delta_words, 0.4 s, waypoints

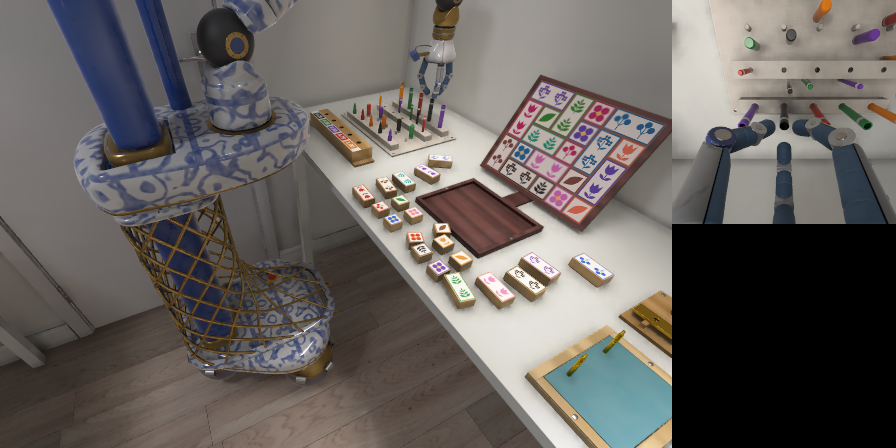R 295 394 1071, 0 100 0, 7 0 100, 24, tips 0 -20 146, 17 10 146, -17 10 147. Base. Camera 1312, -1 65 76, 100 2 0

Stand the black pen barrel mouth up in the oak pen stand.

R down 28 open 1i500500500m500500500 B500500500
